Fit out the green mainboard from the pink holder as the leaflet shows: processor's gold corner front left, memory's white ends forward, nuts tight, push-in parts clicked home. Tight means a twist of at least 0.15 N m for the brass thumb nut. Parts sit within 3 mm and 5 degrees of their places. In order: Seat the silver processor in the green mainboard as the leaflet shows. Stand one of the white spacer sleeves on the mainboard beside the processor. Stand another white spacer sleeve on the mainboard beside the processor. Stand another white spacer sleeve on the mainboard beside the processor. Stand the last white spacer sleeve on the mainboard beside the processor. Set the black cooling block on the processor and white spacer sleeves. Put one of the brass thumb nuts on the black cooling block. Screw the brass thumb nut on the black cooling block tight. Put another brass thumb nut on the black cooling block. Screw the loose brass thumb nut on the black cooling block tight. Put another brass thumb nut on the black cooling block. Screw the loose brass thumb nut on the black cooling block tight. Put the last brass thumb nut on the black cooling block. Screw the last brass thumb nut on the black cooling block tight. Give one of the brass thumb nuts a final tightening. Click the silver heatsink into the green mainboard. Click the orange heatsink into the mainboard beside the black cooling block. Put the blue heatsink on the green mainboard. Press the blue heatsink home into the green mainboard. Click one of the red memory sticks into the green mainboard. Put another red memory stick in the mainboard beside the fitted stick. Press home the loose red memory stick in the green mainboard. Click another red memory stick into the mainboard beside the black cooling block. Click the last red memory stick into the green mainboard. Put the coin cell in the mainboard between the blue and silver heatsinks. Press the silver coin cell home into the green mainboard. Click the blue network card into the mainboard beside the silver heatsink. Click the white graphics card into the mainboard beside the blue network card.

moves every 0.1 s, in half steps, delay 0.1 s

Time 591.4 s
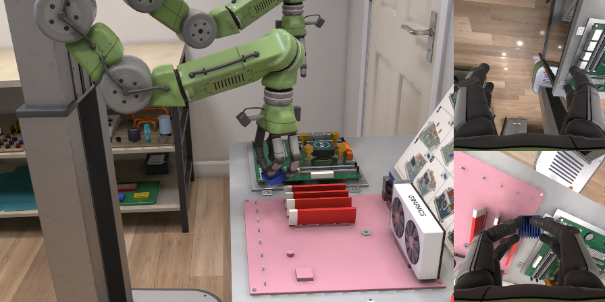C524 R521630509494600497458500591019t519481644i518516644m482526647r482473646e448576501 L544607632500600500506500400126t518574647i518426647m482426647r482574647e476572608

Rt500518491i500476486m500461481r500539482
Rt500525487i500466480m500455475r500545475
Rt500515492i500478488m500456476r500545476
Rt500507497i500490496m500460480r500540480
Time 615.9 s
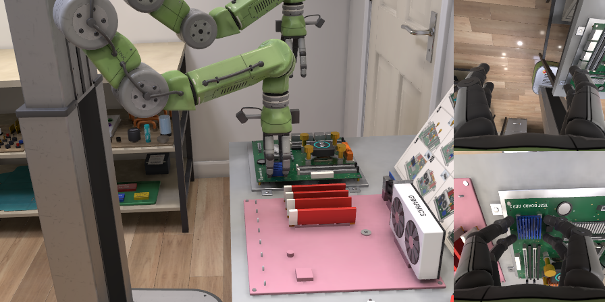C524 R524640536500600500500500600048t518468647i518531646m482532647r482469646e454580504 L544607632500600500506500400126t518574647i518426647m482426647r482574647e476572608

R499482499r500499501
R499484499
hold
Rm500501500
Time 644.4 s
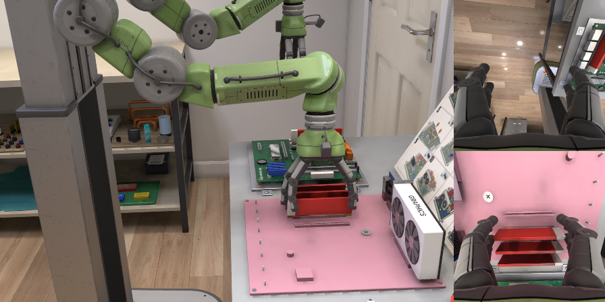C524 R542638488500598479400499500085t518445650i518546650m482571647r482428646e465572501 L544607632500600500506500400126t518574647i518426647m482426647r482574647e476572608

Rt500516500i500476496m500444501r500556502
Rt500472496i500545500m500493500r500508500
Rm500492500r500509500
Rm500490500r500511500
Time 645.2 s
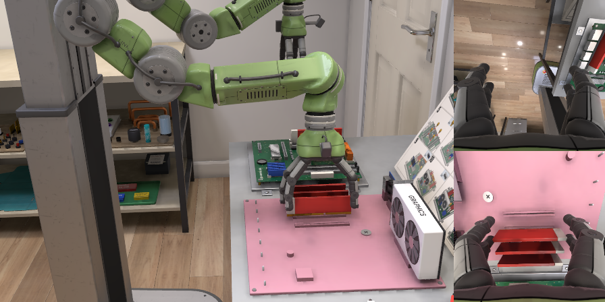C524 R542638488499598479400499500114t518435647i518565647m482572644r482428643e465572501 L544607632500600500506500400126t518574647i518426647m482426647r482574647e476572608

Rm500482504r500518504
Rm500480505r500519505
Rm500479505r500521505
Rm500478505r500522505
Rm500476505r500524505
Rm500475506r500525506
R499496499m500474506r500526506
R499490499m500472506r500528506
R497482500m500471505r500529505
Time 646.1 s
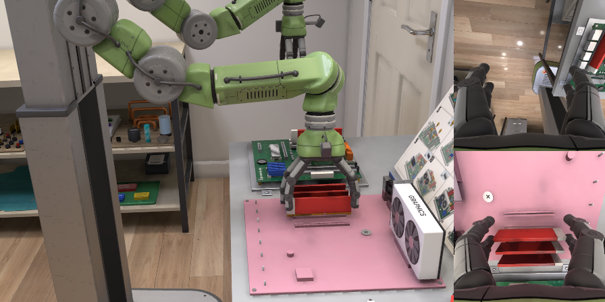C524 R542638488499598479400499500114t518435647i518565647m482572645r482428645e465572501 L544607632500600500506500400126t518574647i518426647m482426647r482574647e476572608

R497480500m500469505r500531505
R499484499m500468505r500532505
R499490499m500467505r500533505
Rm500466505r500534505
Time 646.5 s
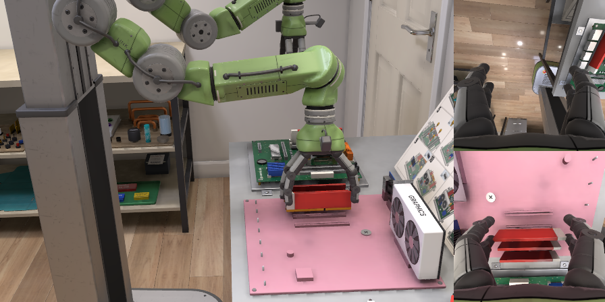C524 R542635488500598479400499499114t518435647i518565647m482572645r482428645e465571501 L544607632500600500506500400126t518574647i518426647m482426647r482574647e476572608

Rm500464505r500536505
Rm500463505r500537505
R500496500m500462505r500538505
R500480500m500461504r500539504
R499462501m500459504r500541504
R499456517501500499500m500458504r500542504
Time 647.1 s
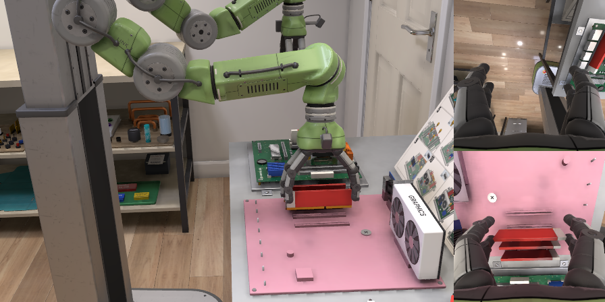C524 R542633488500598479400499500114t518435647i518565647m482571645r482429645e465571501 L544607632500600500506500400126t518574647i518426647m482426647r482574647e476572608

R503460536m500457504r500543504
R508470565504500502500m500456503r500544503
R512480590507500502500m500454503r500545503
R514486604508500500500m500453503r500547503
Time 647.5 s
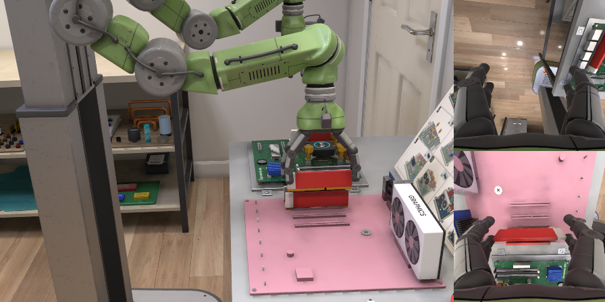C524 R543625496500598480400500499114t518435647i518565647m482571645r482429645e466568502 L544607632500600500506500400126t518574647i518426647m482426647r482574647e476572608

R512486608508500500500r500548503
R512486608508500500500m500452503r500549503
R512486608508500500500m500451503
R512488608510500499500
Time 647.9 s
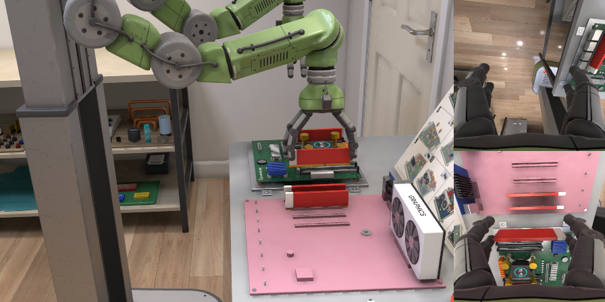C524 R547623518500599485400500500114t518435647i518565647m482571645r482429645e472567507 L544607632500600500506500400126t518574647i518426647m482426647r482574647e476572608

R512488608511500500500
R512488608511500500500
R512486608510500499500
R514488607510500499500
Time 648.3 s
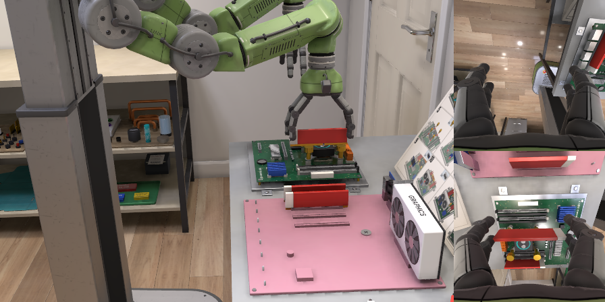C524 R550621541499600491400499500114t518435647i518565647m482571645r482429645e480564515 L544607632500600500506500400126t518574647i518426647m482426647r482574647e476572608

R512494605510500499500
R510506591
R508522571506500500500
R505538541506500500500
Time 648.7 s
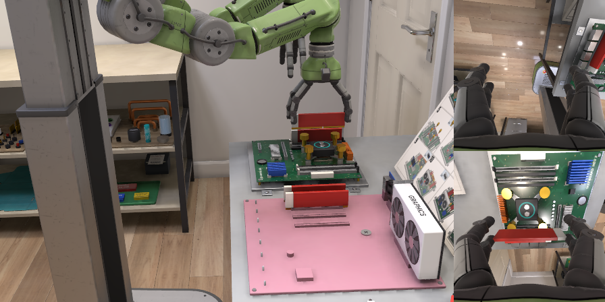C524 R553620562499600495400499499114t518435647i518565647m482571645r482429645e487561525 L544607632500600500506500400126t518574647i518426647m482426647r482574647e476572608

R502546517
R500542500
R499530496503500497500
R499514496
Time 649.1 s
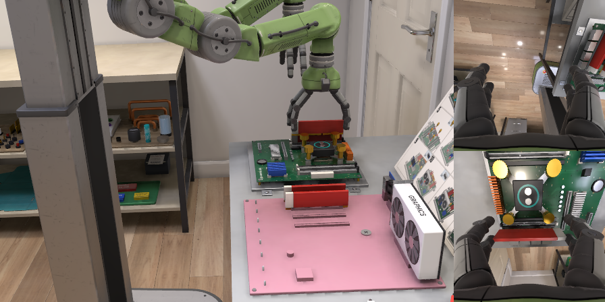C524 R554629568498600497400498499114t518435647i518565647m482571645r482429645e489562528 L544607632500600500506500400126t518574647i518426647m482426647r482574647e476572608

hold
hold
hold
hold
hold
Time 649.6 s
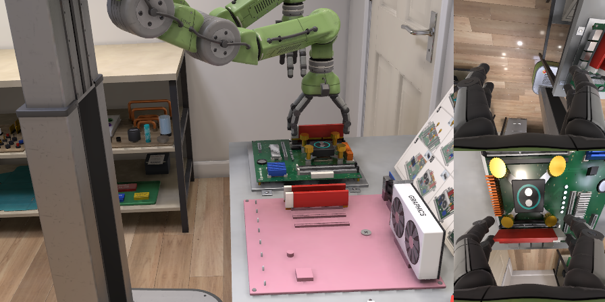C524 R554630568499600498400499499114t518435647i518565647m482571645r482429645e489563528 L544607632500600500506500400126t518574647i518426647m482426647r482574647e476572608

hold
R497498497
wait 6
R499506499
R499512499
R499516499
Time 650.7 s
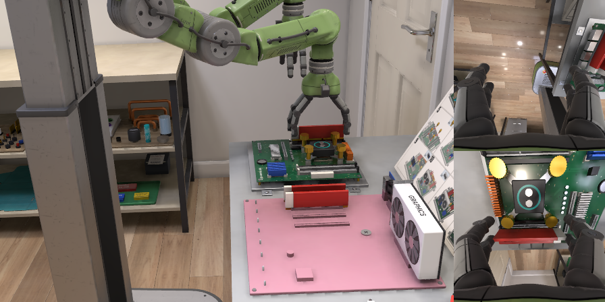C524 R554632568499600498400499499114t518435647i518565647m482571645r482429645e489563528 L544607632500600500506500400126t518574647i518426647m482426647r482574647e476572608

R500516497
R497518497
R497518497499498501500
R497520497
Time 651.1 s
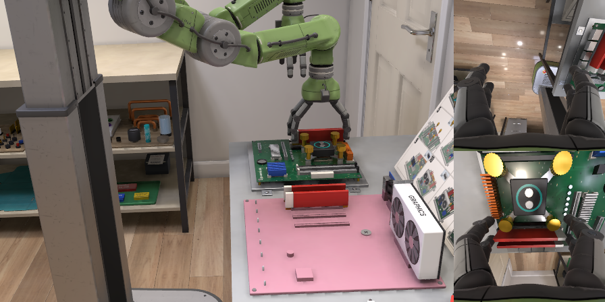C524 R554634568499600498400499499114t518435647i518565647m482572645r482429645e489563528 L544607632500600500506500400126t518574647i518426647m482426647r482574647e476572608

R495522494498500504500
hold
hold
hold
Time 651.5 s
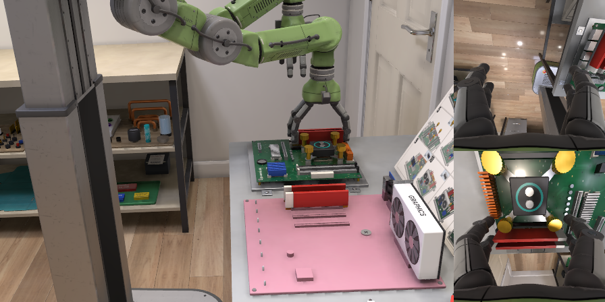C524 R554635569498600498400498499114t518435647i518565647m482572645r482429645e491563529 L544607632500600500506500400126t518574647i518426647m482426647r482574647e476572608

R496508493499500499500
R497500494
R497500497499500499500
hold
R497500497
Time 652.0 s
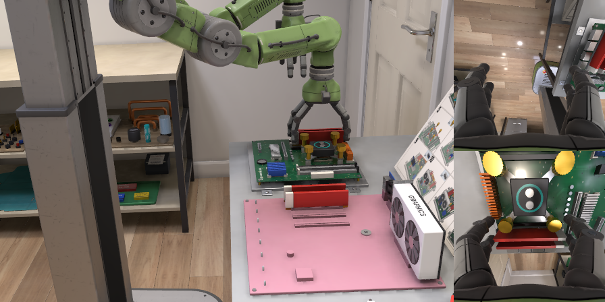C524 R554635568499600499400499499114t518435647i518565647m482572645r482429645e490563528 L544607632500600500506500400126t518574647i518426647m482426647r482574647e476572608

hold
Rt500496500i500505500m500455506r500544505
Rt500490499i500510499m500461509r500538508
R497502497t500486497i500513496m500468508r500530508
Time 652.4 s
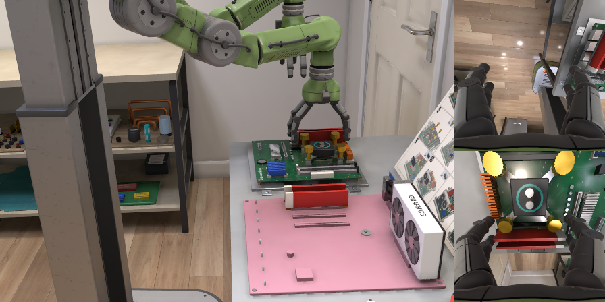C524 R554635568499600498400499499121t518432647i518568647m482572645r482429646e490563528 L544607632500600500506500400126t518574647i518426647m482426647r482574647e476572608

Rm500469508r500528507
Rm500470507r500527506
Rt500499499m500472507r500525506
Ri500501500m500473507r500523506
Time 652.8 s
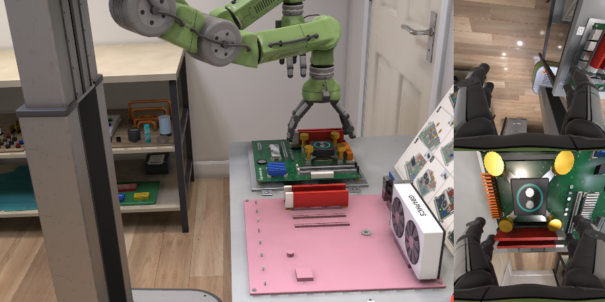C524 R554634568499600498400499499126t518420644i518579643m482573647r482429647e490563528 L544607632500600500506500400126t518574647i518426647m482426647r482574647e476572608

Rm500474506r500521505
Rm500476506r500519505
Rm500477505r500518504
Rm500479505r500516504
Rm500480505r500514504
Rm500482505r500513504
Rm500483505r500511503
Rm500485504r500510503
Rm500486504r500508502
Rm500488504r500507502
Rm500489503r500506501
Rm500491503r500504501
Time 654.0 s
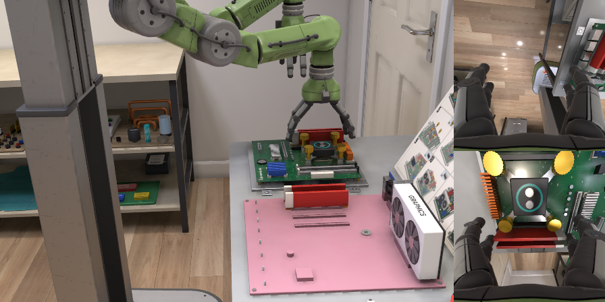C524 R554635568499600498400499499126t518420643i518580643m482573646r482427646e490563528 L544607632500600500506500400126t518574647i518426647m482426647r482574647e476572608

Rm500492503r500503501
Rm500493502r500502501
Rm500494502r500501501
Rm500496501r500499500
Rm500497501r500499500
Rm500499501r500498500
Rm500500501r500498499
Rm500501500r500497498
Rr500497498
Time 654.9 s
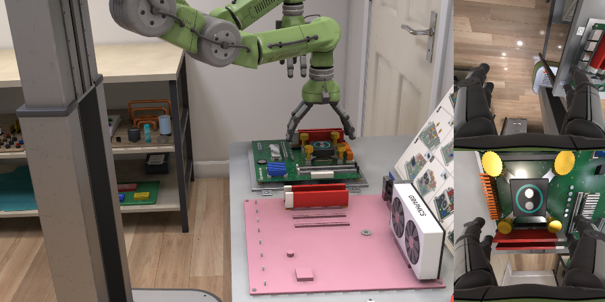C524 R554635568499600498400499499126t518420643i518580643m482575646r482423645e489563528 L544607632500600500506500400126t518574647i518426647m482426647r482574647e476572608

Rm500501499
Rm500502499
R499496499m500503499
R499486499499500499500m500503499
R497476500494500500500
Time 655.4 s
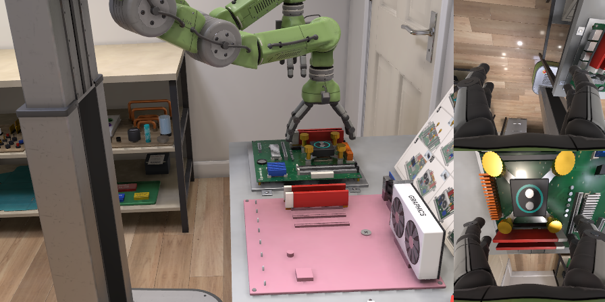C524 R554635568499600498400499499126t518420643i518580643m482577645r482421643e489563528 L544607632500600500506500400126t518574647i518426647m482426647r482574647e476572608

R497472503483500499500m500501499
R497474506475500499500m500501499
R497476506472500499500
R497480503475500499500
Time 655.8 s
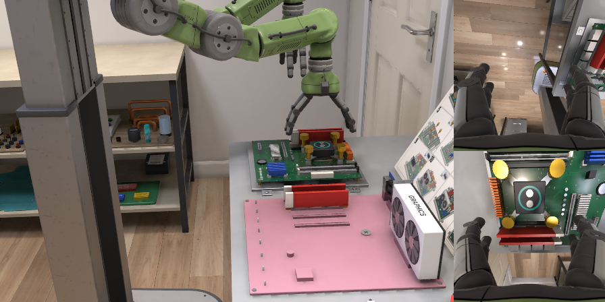C524 R554630568500599485400500499126t518420643i518580643m482579643r482421643e492558534 L544607632500600500506500400126t518574647i518426647m482426647r482574647e476572608

R499486501485500498500
hold
hold
R496498496
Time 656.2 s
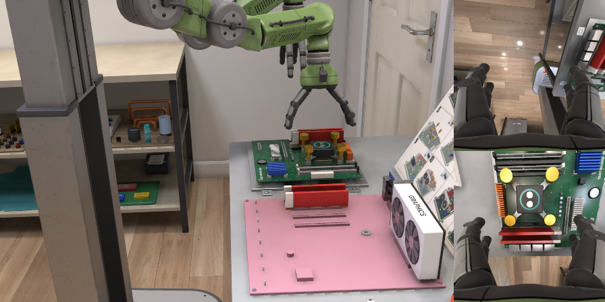C524 R554628569501597476400501499126t518420643i518580643m482580643r482421643e493556537 L544607633500600500506500400126t518574647i518426647m482426647r482574647e476572608

hold
hold
hold
hold
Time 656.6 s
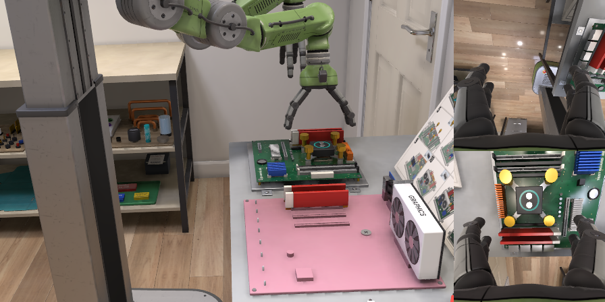C524 R554628569501597476400501499126t518420643i518580643m482580643r482421643e493556537 L544607632500600500506500400126t518574647i518426647m482426647r482574647e476572608

Rt500506504i500494503m500495503r500504503
Rt500512503i500489503m500490503r500510503
Rt500512503i500488503m500489503r500512503
Rt500508500i500490501m500490501r500510501
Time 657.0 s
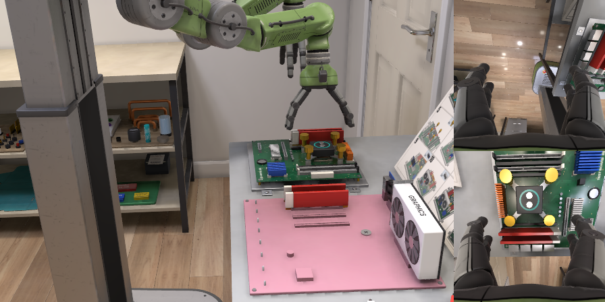C524 R554628569501597476400500499126t518426646i518574646m482575645r482424645e493556537 L544607632500600500506500400126t518574647i518426647m482426647r482574647e476572608

Rt500502500i500489500m500489500r500510500
Rt500501500i500489500m500488500r500511500
Rt500505500i500495500m500495500r500505500
Rt500509500i500496500m500496500r500505500
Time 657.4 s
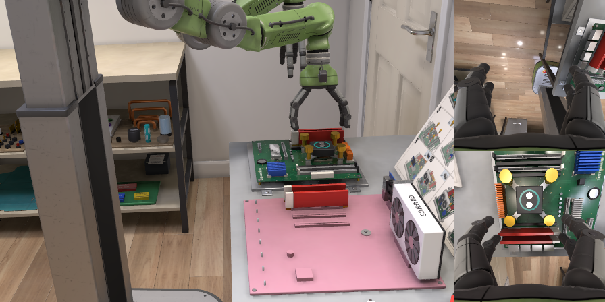C524 R554628569501597476400500499108t518434647i518558647m482559646r482441647e493556537 L544607632500600500506500400126t518574647i518426647m482426647r482574647e476572608

Rt500506501i500495501m500494501r500505501
Rt500510502i500477500m500476500r500523500
Rt500501500i500500499m500499500r500501500
Rt500503499i500498500m500499500r500502500
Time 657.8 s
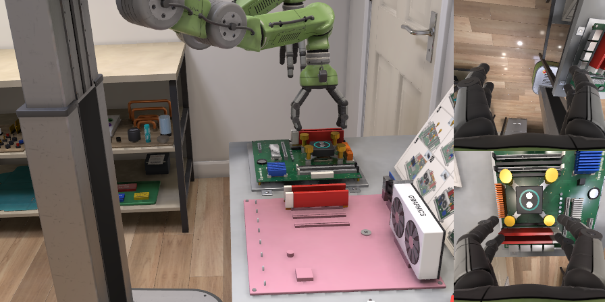C524 R554628569501597476400500499091t518443648i518550647m482550647r482449647e493556537 L544607632500600500506500400126t518574647i518426647m482426647r482574647e476572608

Rt500498498i500511499m500511499r500489499
hold
hold
hold
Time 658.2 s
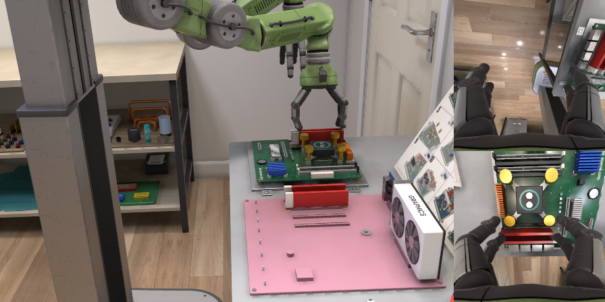C524 R554628569501597476400500499094t518444647i518554647m482553647r482446647e493556537 L544607632500600500506500400126t518574647i518426647m482426647r482574647e476572608

Ri500501500
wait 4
R497508500
R497516500
R496520496499502501500
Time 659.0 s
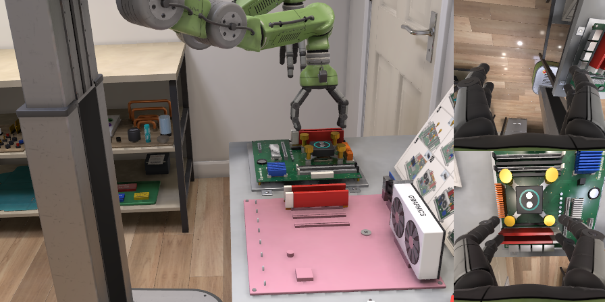C524 R554628569501597476400501499096t518444646i518556646m482555646r482444646e493556537 L544607632500600500506500400126t518574647i518426647m482426647r482574647e476572608

R496518493
R492524488m500500501
R489530485500500500500
R488538481
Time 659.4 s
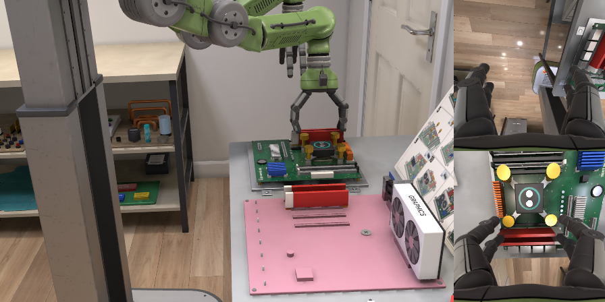C524 R554630569500597477400500500096t518444646i518556646m482556645r482444646e494556537 L543607632500600500506500400126t518574647i518426647m482426647r482574647e476572608

R487542480r500500501
R487542480m500499502
Rm500499503
R487542477
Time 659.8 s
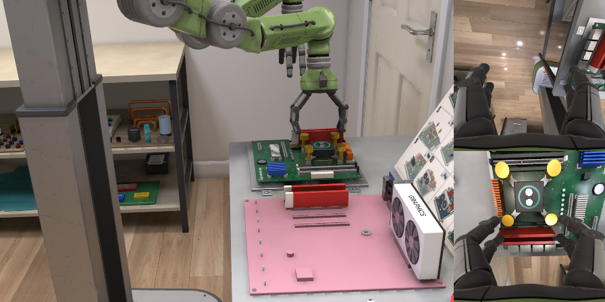C524 R554631570500598479400500500096t518444646i518556646m482557645r482444646e494556536 L543607633500600500506500400126t518574647i518426647m482426647r482574647e476572608

R487540477
R490530480m500498503r500499502
R492520486m500498503
R495506488
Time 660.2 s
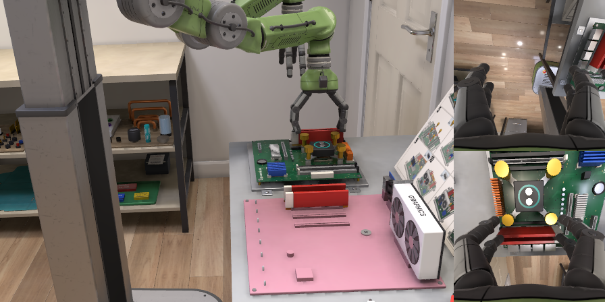C524 R554630570500598480400500500096t518444646i518556646m482556646r482444646e494557536 L543607633500600500506500400126t518574647i518426647m482426647r482574647e476572608

R495494491m500498502
R495488494
R496482498
Rm500501499r500500499
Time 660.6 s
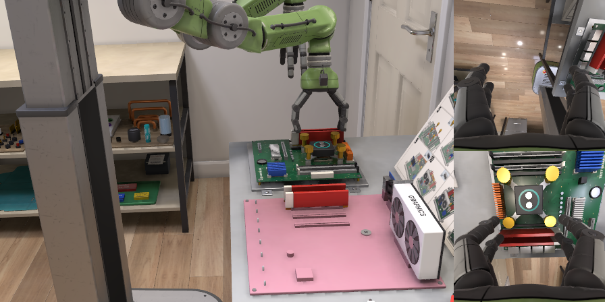C524 R554629568499597477400499500096t518444646i518556646m482555648r482443648e493556537 L544607632499600500506500400126t518574647i518426647m482426647r482574647e476572608

R496492498r500501499
Rm500501498
hold
hold
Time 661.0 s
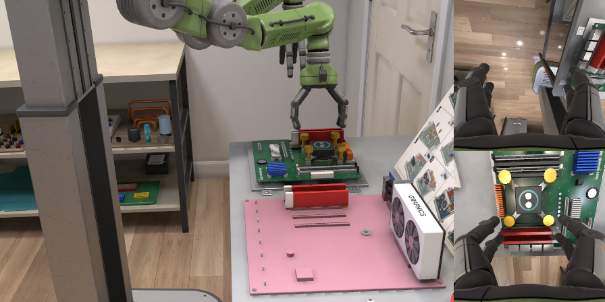C524 R554627569500597476400500500096t518444646i518556646m482555647r482444647e493556537 L544607632500600500506500400126t518574647i518426647m482426647r482574647e476572608

hold
hold
hold
hold
R497508497
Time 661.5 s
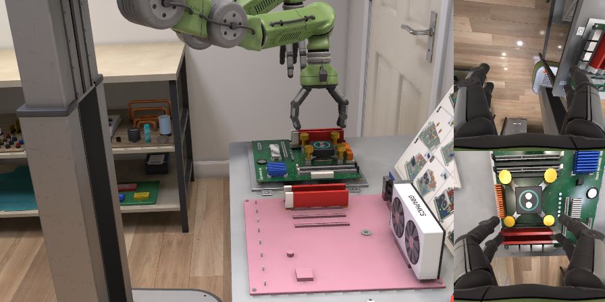C524 R554627569500597476400500500096t518444646i518556646m482556646r482444647e493556537 L544607632500600500506500400126t518574647i518426647m482426647r482574647e476572608

R497518497
R496522496
R496520496
R492524491
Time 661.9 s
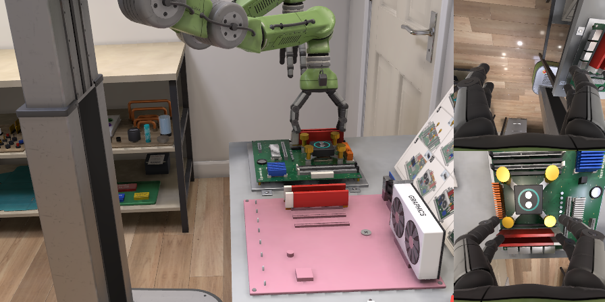C524 R554630569500597476400500500096t518444646i518556646m482556646r482445646e493556537 L544607632500600500506500400126t518574647i518426647m482426647r482574647e476572608

R489532485r500499500
R488540481m500499501
R488544478m500499502
R488546478m500499503r500499501
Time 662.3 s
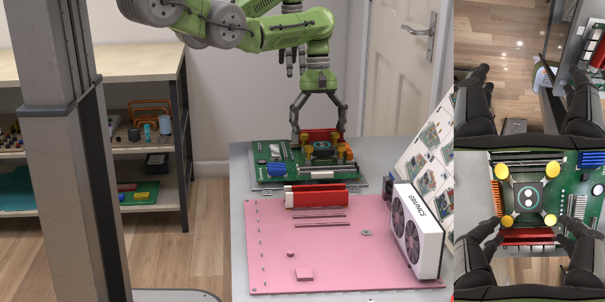C524 R554631569500598479400500500096t518444646i518556646m482557644r482444646e493557537 L543607633500600500506500400126t518574647i518426647m482426647r482574647e476572608

Rm500499504
Rr500499502
R488542475
R488532478m500498504
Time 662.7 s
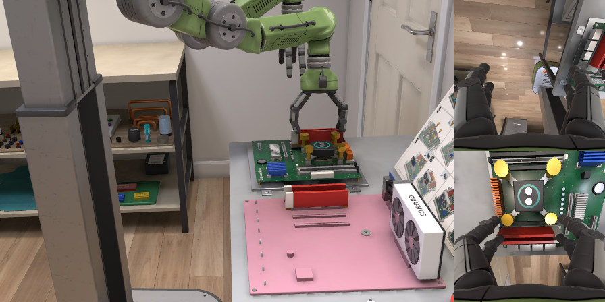C524 R554631570500598480400500500096t518444646i518556646m482557645r482445646e494557536 L543607633500600500506500400126t518574647i518426647m482426647r482574647e476572608

R491522484r500498502
R495508488
R495496491r500498501
R496488493
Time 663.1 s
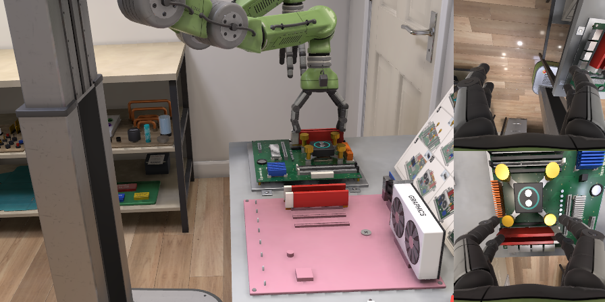C524 R554630569499598478400499500096t518444646i518556646m482556648r482445648e494556536 L544607632500600500506500400126t518574647i518426647m482426647r482574647e476572608

R496482496r500498500
Rm500500499r500500499
R494492500m500501498r500501499
hold
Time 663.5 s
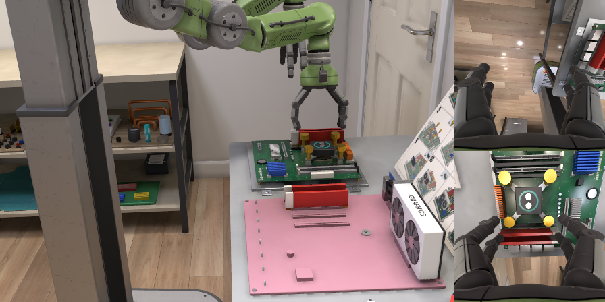C524 R553628568500597476400500500096t518444646i518556646m482555648r482443647e493556536 L544607632500600500506500400126t518574647i518426647m482426647r482574647e476572607

hold
hold
hold
hold
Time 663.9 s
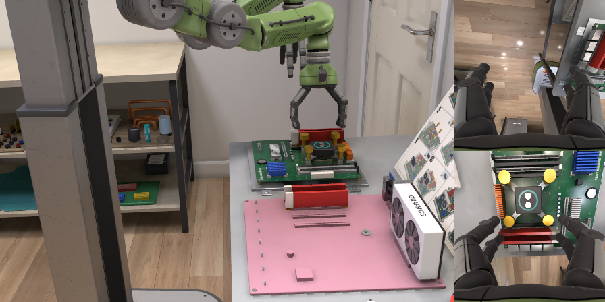C524 R553627569500597476400500500096t518444646i518556646m482556647r482444647e493556537 L544607632500600500506500400126t518574647i518426647m482426647r482574647e476572608

hold
R499508499
R500518497
R499524496
R496524493
